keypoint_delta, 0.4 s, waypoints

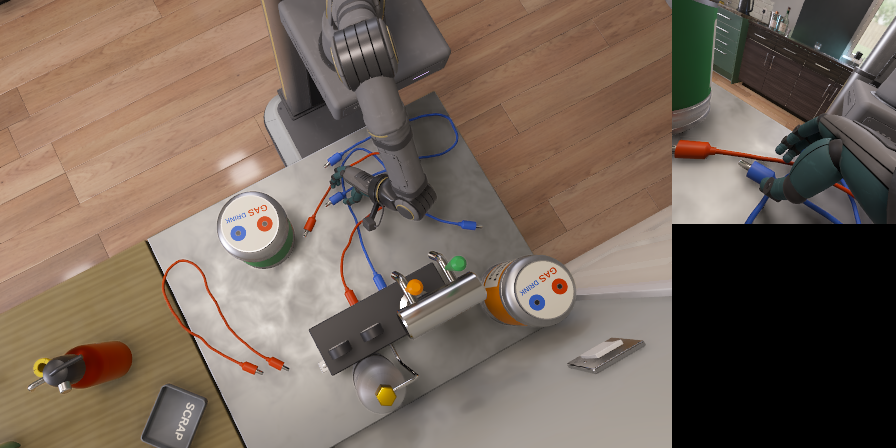R 10 1106 261, -38 91 -16, -55 -9 83, 31, tips 13 17 104, 17 61 105, 3 61 105. Base. Camera 1146, 0 99 17, 100 0 0

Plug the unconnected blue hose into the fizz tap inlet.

R499525500495500509507502492t500505500i500495500m500495500 B500500500
